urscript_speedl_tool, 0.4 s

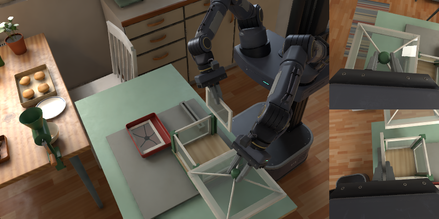R 118 852 840, 27 80 -53, -89 0 -45, 7. L 132 872 523, -50 80 -34, -56 0 83, 29. Camera 1131, -8 72 69, 99 11 0

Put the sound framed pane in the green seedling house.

speedl(in_tool([0.072, -0.013, 0.093, 0.00, 0.00, 0.00]), a=5) # right
rq_move(254) # right
speedl(in_tool([0.000, 0.000, 0.000, 0.00, 0.00, 0.00]), a=5) # left
rq_move(254) # left
